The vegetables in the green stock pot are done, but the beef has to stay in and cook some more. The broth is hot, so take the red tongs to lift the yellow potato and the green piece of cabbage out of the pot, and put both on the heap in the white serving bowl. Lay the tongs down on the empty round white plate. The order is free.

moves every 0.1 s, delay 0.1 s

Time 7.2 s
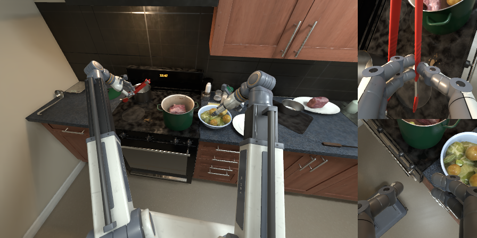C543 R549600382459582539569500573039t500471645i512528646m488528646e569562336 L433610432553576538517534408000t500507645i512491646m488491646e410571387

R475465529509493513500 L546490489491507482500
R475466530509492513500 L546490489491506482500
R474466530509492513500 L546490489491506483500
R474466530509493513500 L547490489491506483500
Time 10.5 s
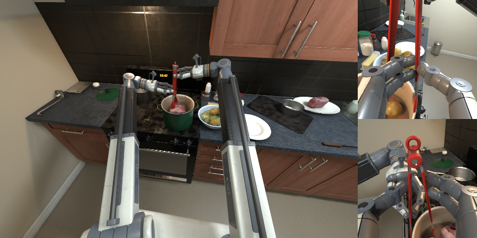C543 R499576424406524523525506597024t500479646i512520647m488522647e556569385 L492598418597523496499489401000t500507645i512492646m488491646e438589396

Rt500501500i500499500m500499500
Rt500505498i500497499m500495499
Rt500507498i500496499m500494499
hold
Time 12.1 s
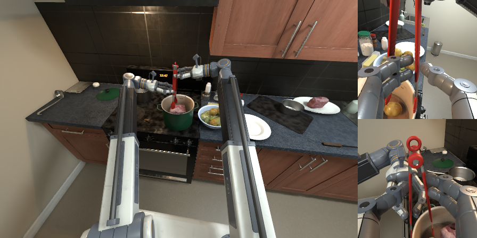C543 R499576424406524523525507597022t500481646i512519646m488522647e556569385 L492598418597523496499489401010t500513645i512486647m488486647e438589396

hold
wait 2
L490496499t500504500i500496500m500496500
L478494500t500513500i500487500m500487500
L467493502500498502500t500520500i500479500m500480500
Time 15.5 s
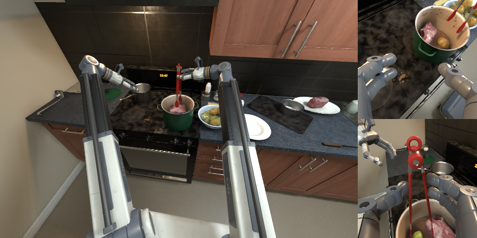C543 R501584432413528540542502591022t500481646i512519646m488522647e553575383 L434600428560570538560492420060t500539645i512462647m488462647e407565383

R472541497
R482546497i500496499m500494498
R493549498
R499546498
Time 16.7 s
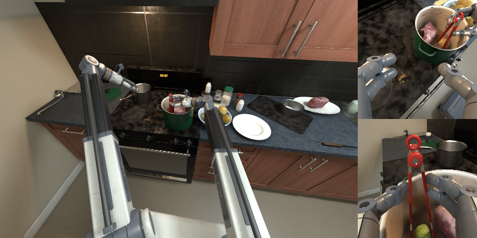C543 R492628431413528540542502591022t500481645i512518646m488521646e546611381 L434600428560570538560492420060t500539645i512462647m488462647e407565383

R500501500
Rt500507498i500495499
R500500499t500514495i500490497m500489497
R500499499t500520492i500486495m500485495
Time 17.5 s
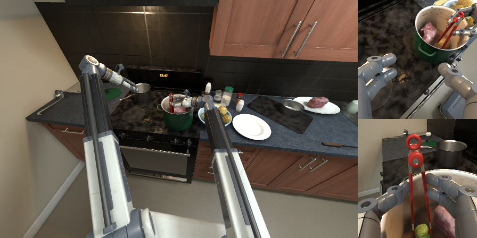C543 R492628431413528540543502590018t500483645i512517646m488520646e546611381 L434600428560570538560492420060t500539645i512462647m488462647e407565384

R500489499t500520491i500484494m500483494
R500477499
R500465499
R501459498
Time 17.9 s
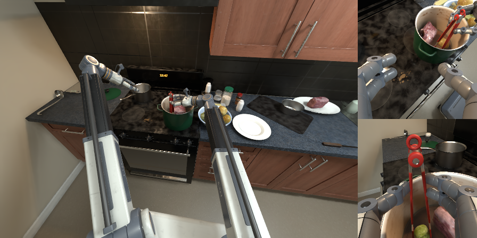C543 R491622431413528540542502591018t500483645i512517646m488519646e546604381 L434600428560570538560492420060t500539645i512462647m488462647e407565383

R501452498
R501447499
R500443499
R501443499
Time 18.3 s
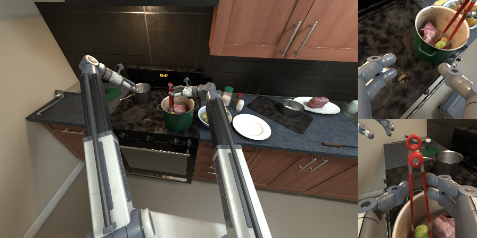C543 R491603431413528540542502591018t500483645i512517646m488519646e546587381 L434600428560570538560492420060t500539645i512462647m488462647e407565383

R503443499
R509446499
R524456498500502500500
R539469497
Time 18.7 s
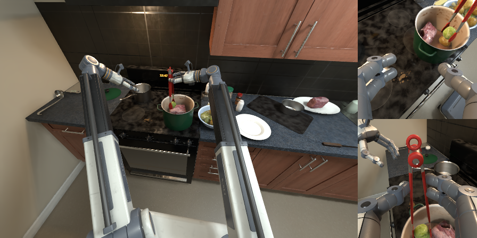C543 R494581431413529540543502590018t500483645i512517646m488519646e549569382 L434600428560570538560492420060t500539645i512462647m488462647e407565383

R550485497501503501500
R555495497501503501500
R556501497500503500500
R556501497500503500500
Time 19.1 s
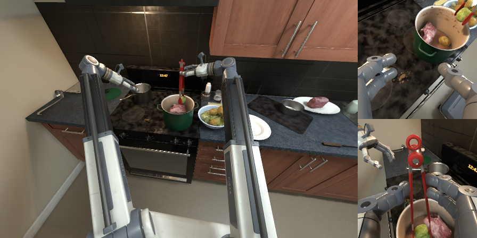C543 R514576431415528544547502588018t500483645i512517646m488519646e566567380 L434600428560570538560492420060t500539645i512462647m488462647e407565384

R555501497500503500500
R556501497500504500500
R556501497500504500500
R556501497500503500500
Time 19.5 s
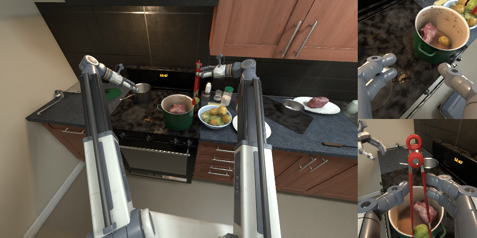C543 R537577431417528549551502586018t500483645i512517646m488519646e585568377 L434600428560570538560492420060t500539645i512462647m488462647e407565383

R555501498500503500500
R554501498500503500500
R552501497500503500500
R549501497500503500500
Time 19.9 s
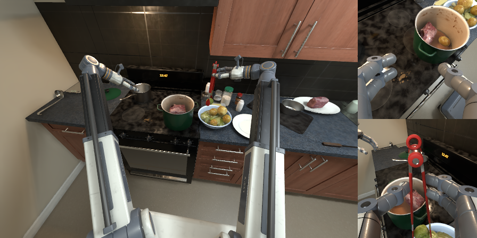C543 R560578431419528552555502584018t500483645i512517646m488519646e603568376 L434600428560570538560492420060t500539645i512462647m488462647e407565383

R538501496500503500500
R520500497
R505499498
hold
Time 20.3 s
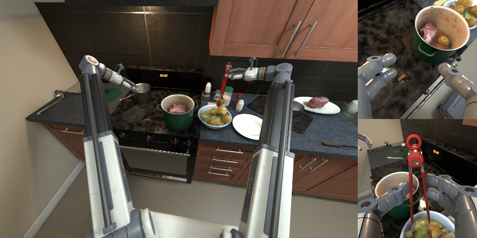C543 R573579430421528554557502582018t500483645i512517646m488519646e611569375 L434600428560570538560492420060t500539645i512462647m488462647e407565383

hold
hold
hold
hold
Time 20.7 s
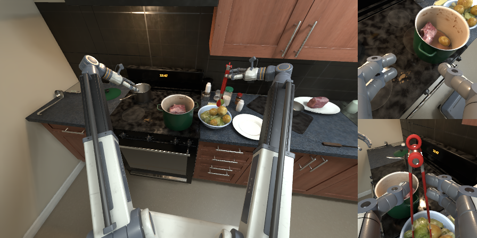C543 R573579430421528554557502582018t500483645i512517646m488519646e611569375 L434600428560570538560492420060t500539645i512462647m488462647e407565383

hold
hold
hold
hold
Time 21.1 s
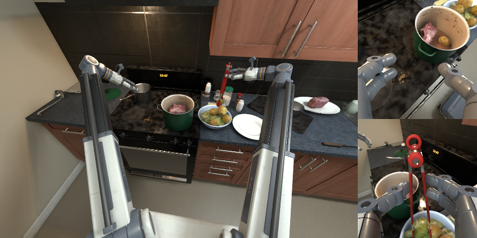C543 R573579430421528554557502582018t500483645i512517646m488519646e611569375 L434600428560570538560492420060t500539645i512462647m488462647e407565383

hold
hold
hold
hold
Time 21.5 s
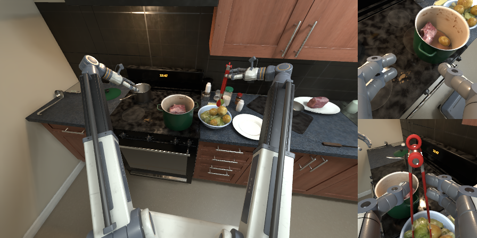C543 R573579430421528554557502582018t500483645i512517646m488519646e611569375 L434600428560570538560492420060t500539645i512462647m488462647e407565383

hold
hold
hold
hold
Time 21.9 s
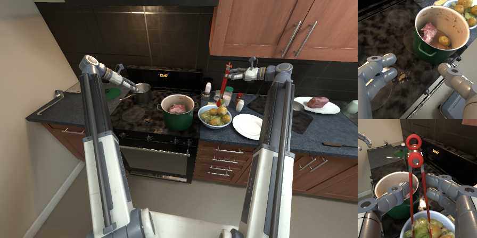C543 R573579430421528554557502582018t500483645i512517646m488519646e611569375 L434600428560570538560492420060t500539645i512462647m488462647e407565383

hold
hold
hold
hold
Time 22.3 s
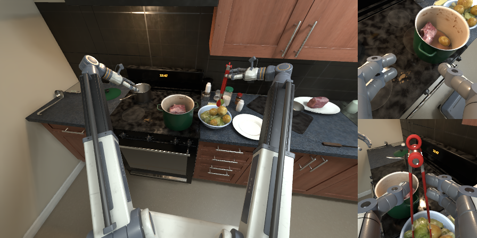C543 R573579430421528554557502582018t500483645i512517646m488519646e611569375 L434600428560570538560492420060t500539645i512462647m488462647e407565383

hold
hold
hold
R501509498501504500500
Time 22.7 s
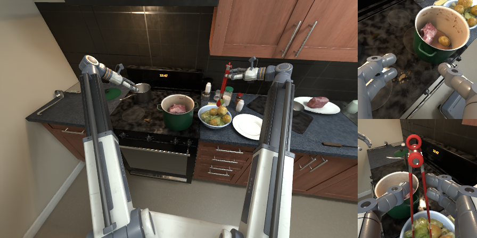C543 R573579430421528554557502582018t500483645i512517646m488519646e611569375 L434600428560570538560492420060t500539645i512462647m488462647e407565383

R502521498501508500500
R502535497501512500500
R502542498501514500500
R501544498501513499500
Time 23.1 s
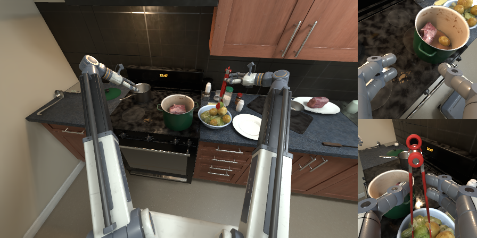C543 R573590430428527564567501574018t500483645i512517646m488519646e606581367 L434600428560570538560492420060t500539645i512462647m488462647e407565383

R500540498500511499500
R500531498500507500500
R500523498500504500500
R500518498
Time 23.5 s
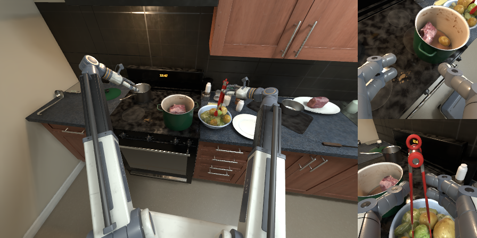C543 R574605430438527573576501565018t500483645i512517646m488519646e602594362 L434600428560570538560492420060t500539645i512462647m488462647e407565384

R500514498
R500508498i500483493m500484494
hold
hold
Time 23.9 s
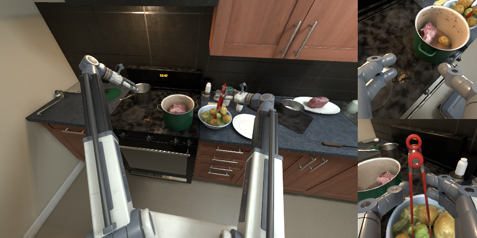C543 R574611430438527574577501564018t500483645i512517646m488519646e602597362 L434600428560570538560492420060t500539645i512462647m488462647e407565384

hold
hold
hold
hold
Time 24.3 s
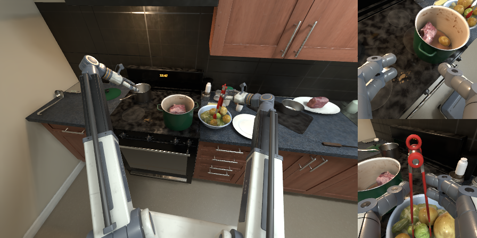C543 R574611430438528574577501564018t500483645i512517646m488519646e602597362 L434600428560570538560492420060t500539645i512462647m488462647e407565384

hold
hold
hold
hold
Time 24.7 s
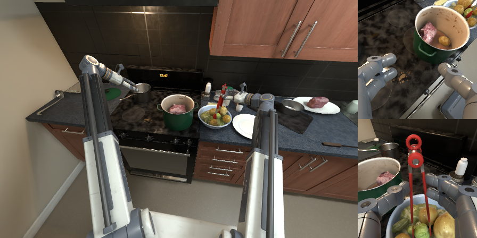C543 R574611430438528574577501564018t500483645i512517646m488519646e602597362 L434600428560570538560492420060t500539645i512462647m488462647e407565384

hold
hold
hold
hold
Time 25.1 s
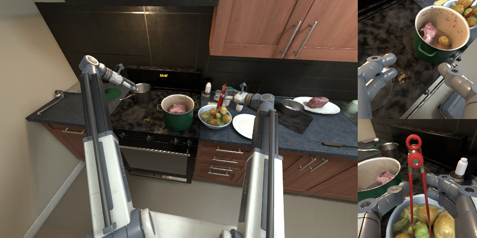C543 R574611430438528574577501564018t500483645i512517646m488519646e602597362 L434600428560570538560492420060t500539645i512462647m488462647e407565384

hold
hold
hold
Rt500514494i500488495m500488496
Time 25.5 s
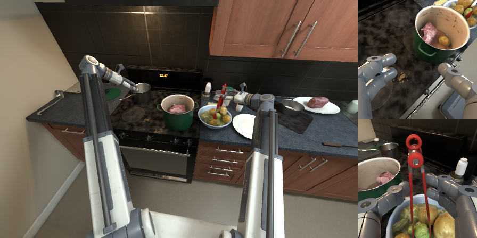C543 R574611430438528574577501564018t500483645i512517646m488519646e602597362 L434600428560570538560492420060t500539645i512462647m488462647e407565384

Rt500510496i500491496m500491497
Rt500508497i500493497m500493498
Rt500506498i500495498m500495498
R500497499t500505499i500496499m500496499
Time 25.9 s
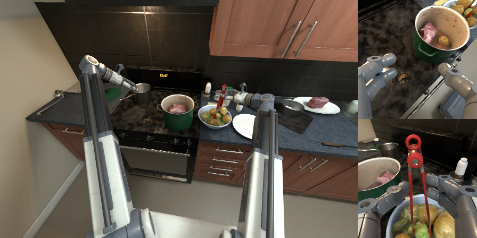C543 R574611430438528574577501564019t500482645i512517646m488519646e602597362 L434600428560570538560492420060t500539645i512462647m488462647e407565384

R500488499t500504499i500496499m500497499
R500478499t500504499i500497499m500498499
R499468498500502500500
R499463498500504500500t500504498i500497499
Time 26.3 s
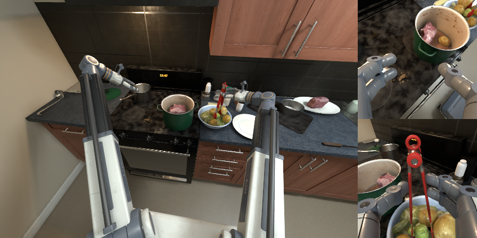C543 R574606430438528574577501564022t500480646i512518646m488521646e601591362 L434600428560570538560492420060t500539645i512462647m488462647e407565383

R499455498501508500500t500504499
R497450498501511500500t500504499m500497500
R488450497501514500500i500497500
R477455498500517500500
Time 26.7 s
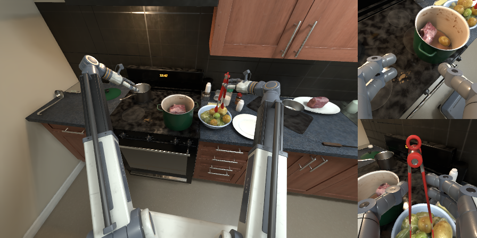C543 R573587430448528581584500554023t500480646i512519646m488522647e594576357 L434600428560570538560492420060t500539645i512462647m488462647e407565383

R463469498500518500500
R453483498501518500500i500497499
R446493498501517500500
R444496498501517500500
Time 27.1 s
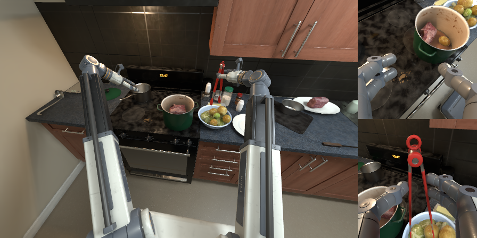C543 R558577430470528591595500532023t500480646i512519647m488522647e568570351 L434600428560570538560492420060t500539645i512462647m488462647e407565384

R445497498500517500500
R445498498500516500500
R445498499501516500500
R445499499501517500500
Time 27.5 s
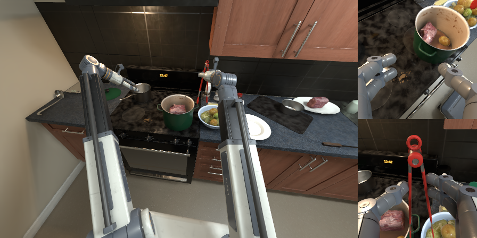C543 R538577430489528595599500512023t500480646i512519647m488522647e546569348 L434600428560570538560492420060t500539645i512462647m488462647e407565384

R446502499500517501500
R450508499500516501500
R464523499501512500500
R480538499501507500500
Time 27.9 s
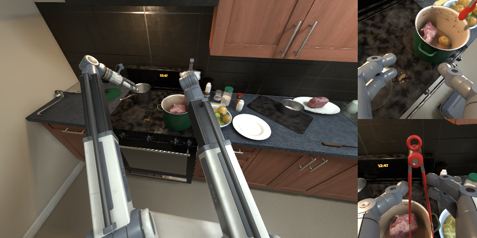C543 R513580430513528595599501487023t500480646i512519647m488522647e512573349 L434600428560570538560492420060t500539645i512462647m488462647e407565384

R493547499
R498545498
R501536498
R501526498
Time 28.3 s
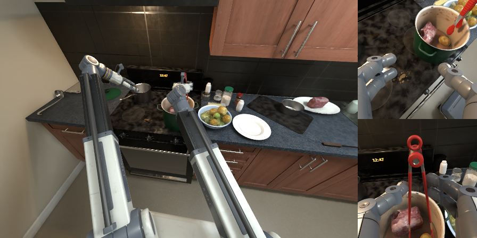C543 R510599430516527595598501483023t500480646i512519647m488522647e509589349 L434600428560570538560492420060t500539645i512462647m488462647e407565384

R502513499
R501504499
hold
hold
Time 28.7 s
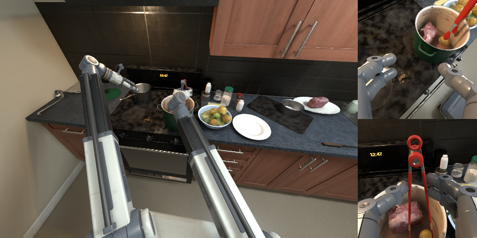C543 R510604430516528595598501483023t500480646i512519647m488522647e510592349 L434600428560570538560492420060t500539645i512462647m488462647e407565384

hold
hold
R502497498
hold
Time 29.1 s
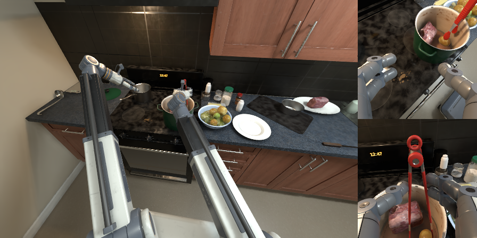C543 R510604430516528595598501483023t500480646i512519647m488522647e510592349 L434600428560570538560492420060t500539645i512462647m488462647e407565384

hold
hold
R505508498500498499500
R510518498500496499500
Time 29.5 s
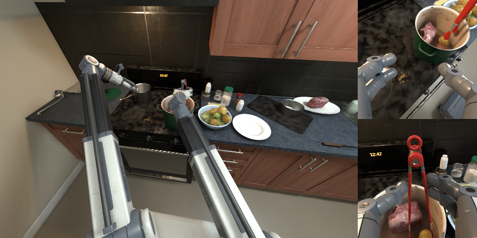C543 R510604430516528595599501483023t500480646i512519647m488522647e511593348 L434600428560570538560492420060t500539645i512462647m488462647e407565384

R511529498500495499500
R508534498500496500500
R505536498
R502534498
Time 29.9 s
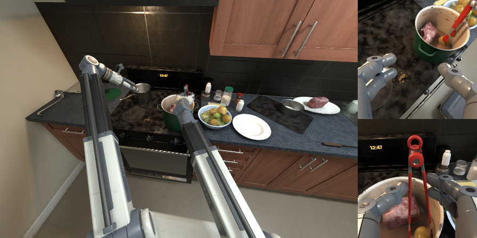C543 R514617430511528596599500489023t500480646i512519647m488522647e516604347 L434600428560570538560492420060t500539645i512462647m488462647e407565384

R500529499
R499523500499500499500
R497516503496499498500
R496512505493499497500
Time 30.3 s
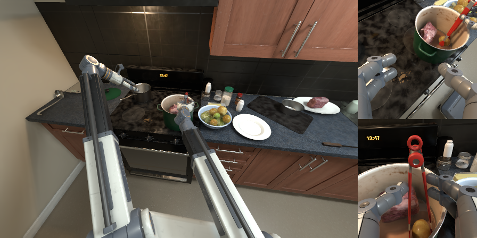C543 R514628430511528595599499489023t500480646i512519647m488522647e516612348 L434600428560570538560492420060t500539645i512462647m488462647e407565384

R495512507491500497500 L501499499
R494512508490500497500
R494512508490501497500
R494512508490501497500
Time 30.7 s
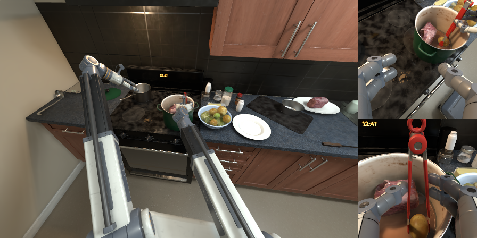C543 R512633433512539591599493490026t500479646i512521647m488523647e512610354 L434600429560570538560492420060t500539645i512462647m488462647e407565384

R495513507490501496500
R495514507490501496500
R496513506491501497500
R497512505492501498500
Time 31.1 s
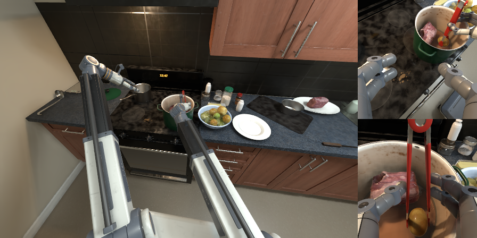C543 R509638436516549586598486490030t500477647i512524647m488525648e508609361 L434600429560570539560492420060t500539645i512462647m488462647e407565384

R498509502
R499505500497500499500
R500503499
hold
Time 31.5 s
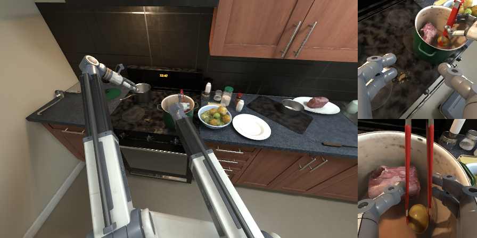C543 R509640437517553583598483490032t500477647i512525648m488526648e507609363 L434600429560570538560492420060t500539645i512462647m488462647e407565384

R501502499t500509497i500489497m500491497
R502500500499500501500t500516495i500484495m500485496
R503498500499500502500t500523491i500478493m500480494
R502498500500500502500t500527488i500475491m500477492
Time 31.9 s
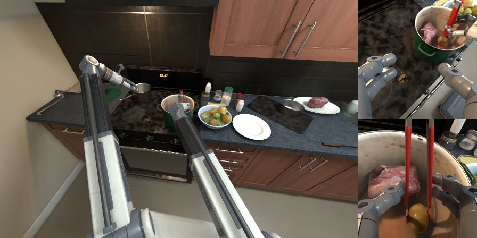C543 R509640437517554583598484490031t500477647i512524647m488526648e508608363 L434600429560570538560492420060t500539645i512462647m488462647e407565384

Ri500476491
R501498499
hold
R501497499
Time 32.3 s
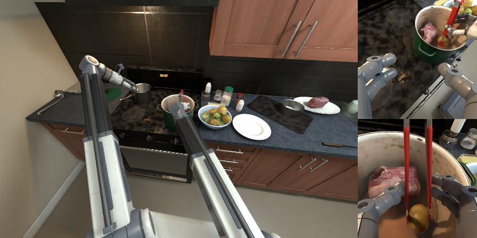C543 R509640437516554583598485490030t500477646i512523647m488525647e508608363 L434600428560570538560492420060t500539645i512462647m488462647e407565384

R500489500
R499480500
R499473500t500526489i500477492m500479493
R500470498501500500500
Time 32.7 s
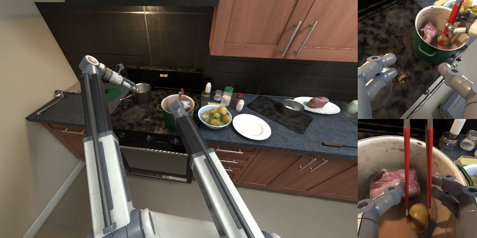C543 R509637438516554583598486490030t500477646i512523647m488525647e508605363 L434600428560570538560492420060t500539645i512462647m488462647e407565383

R501463496503500501500
R502455494505499502500
R503448493505499503500
R504444492506499503500
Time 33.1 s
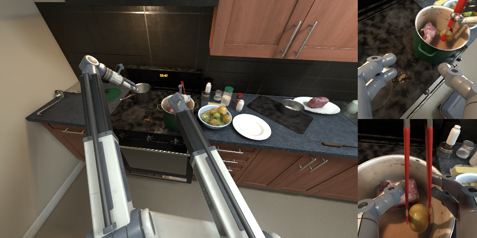C543 R509622437515551585599487490030t500477646i512523647m488525647e509595361 L434600428560570538560492420060t500539645i512462647m488462647e407565383

R504442492506499503500
R506443491506499502500
R517448491505497502500
R530456492505494502500
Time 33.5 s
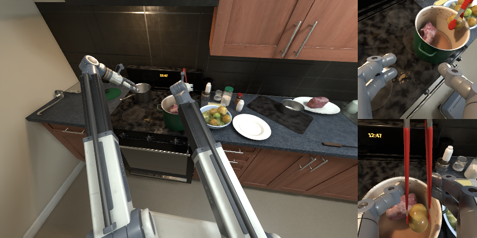C543 R511597434511544589599493491030t500477646i512523647m488525647e514576356 L434600428560570538560492420060t500539645i512462647m488462647e407565384

R545474493504492502500
R554491494502490501500
R559500495501489500500
R559503495500489500500
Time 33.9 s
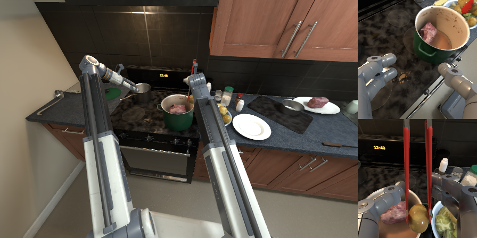C543 R529588432499541591600495503030t500477646i512523647m488525647e537573353 L434600428560570538560492420060t500539645i512462647m488462647e407565384

R557504495500489500500
R553504495500490500500
R543502496500492500500
R531501497500494500500
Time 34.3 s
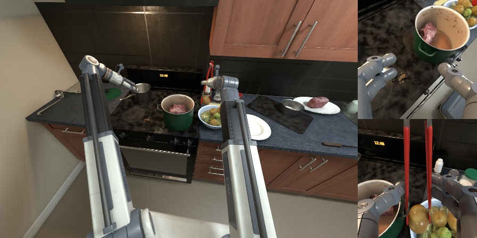C543 R552591431486541590598495518030t500477646i512523647m488525647e561574352 L434600428560570538560492420060t500539645i512462647m488462647e407565384

R516499498
R506499498
hold
R500498498
